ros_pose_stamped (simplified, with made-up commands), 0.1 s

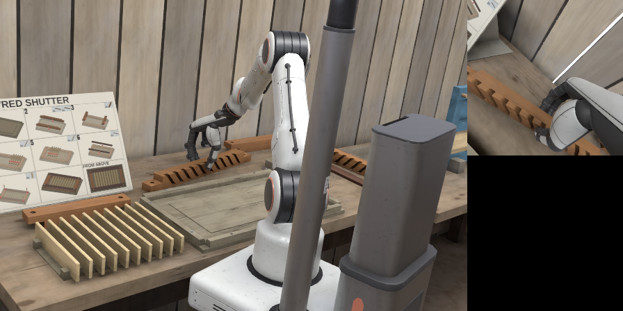R 642 -381 44, -1 1 -100, 100 0 -1, 33, tips 21 39 176, 33 94 178, 8 94 178, -14 57 87, -30 57 78. Base. Camera -539 1056 725, 56 -76 -33, -78 -62 11
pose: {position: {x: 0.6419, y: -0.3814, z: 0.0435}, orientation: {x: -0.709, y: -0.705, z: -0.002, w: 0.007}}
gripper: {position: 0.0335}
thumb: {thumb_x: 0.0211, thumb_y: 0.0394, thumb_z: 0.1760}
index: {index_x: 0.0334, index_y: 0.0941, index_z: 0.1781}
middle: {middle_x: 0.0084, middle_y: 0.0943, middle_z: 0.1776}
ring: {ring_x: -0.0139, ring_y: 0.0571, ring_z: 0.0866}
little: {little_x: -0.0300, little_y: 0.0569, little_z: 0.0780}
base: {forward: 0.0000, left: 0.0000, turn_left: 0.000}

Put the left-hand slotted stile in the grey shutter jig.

pose: {position: {x: 0.6422, y: -0.3823, z: 0.0691}, orientation: {x: -0.712, y: -0.702, z: -0.006, w: 0.005}}
gripper: {position: 0.0188}
thumb: {thumb_x: 0.0253, thumb_y: 0.0764, thumb_z: 0.1629}
index: {index_x: 0.0307, index_y: 0.0730, index_z: 0.1718}
middle: {middle_x: 0.0080, middle_y: 0.0759, middle_z: 0.1703}
ring: {ring_x: -0.0139, ring_y: 0.0581, ring_z: 0.0826}
little: {little_x: -0.0300, little_y: 0.0579, little_z: 0.0750}
